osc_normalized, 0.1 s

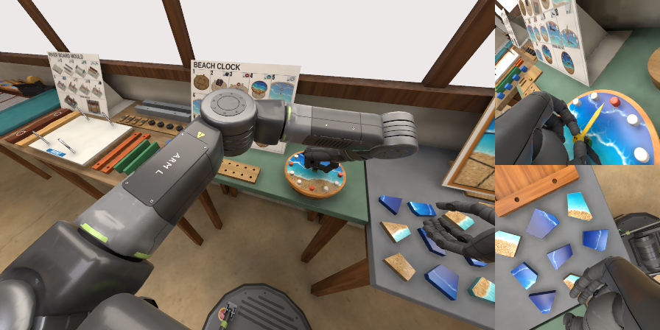R 436 -271 899, 71 34 -61, -55 -26 -79, 20, tips 15 30 125, 21 65 125, 4 65 125, -13 65 121, -27 67 109. L 535 -16 843, 1 5 -100, -36 -93 -5, 1, tips 19 -34 106, 19 -57 108, 6 -44 63, -10 -43 56, -22 -41 51. Base. Camera 159 29 1252, 59 29 -75, 37 -93 -7

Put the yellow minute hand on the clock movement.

[0.000, 0.000, 0.000, 0.000, 0.000, 0.000, 0.57, 0.000, 0.000, 0.000, 0.000, 0.000, 0.000, 0.000, 0.000, 0.000, 0.000, 0.000, 0.000, 0.000, 0.000, 0.000, 0.003, 0.002, 0.002, 0.000, 0.000, 0.000, 0.94, 0.000, 0.012, 0.003, 0.001, -0.013, 0.003, 0.000, 0.000, 0.000, 0.000, 0.000, 0.000, 0.000, 0.000, 0.000, 0.000, 0.000, 0.000]
